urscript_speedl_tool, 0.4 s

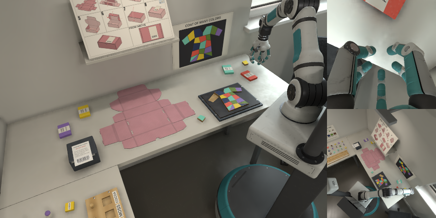R 567 834 1320, 0 100 0, 0 0 100, 48, tips 0 -32 146, 30 -10 146, 19 26 146, -19 25 146, -29 -10 146. Base. Camera 1688, -4 68 73, 100 6 0

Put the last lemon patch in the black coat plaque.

speedl(in_tool([0.110, 0.099, 0.017, 0.00, 0.00, 0.16]), a=5)
rq_move(177)
set_thumb([0.000, -0.004, 0.004])
set_index([0.008, -0.002, 0.003])
set_middle([0.004, 0.008, 0.003])
set_ring([-0.005, 0.008, 0.004])
set_little([-0.012, -0.002, 0.004])
set_base([0.000, 0.000, 0.000])
